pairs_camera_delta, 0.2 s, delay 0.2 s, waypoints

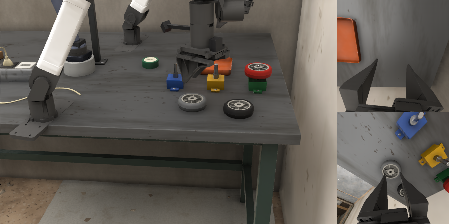R 54 -92 1046, 6 89 45, 66 -37 66, 36. L 181 -309 1396, -6 88 48, 31 -44 84, 75. Camera 493, -3 -88 -47

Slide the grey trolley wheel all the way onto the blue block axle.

R: position x=+0 y=+14 z=+4 rotation rx=-1.2 ry=+25.8 rz=+13.9
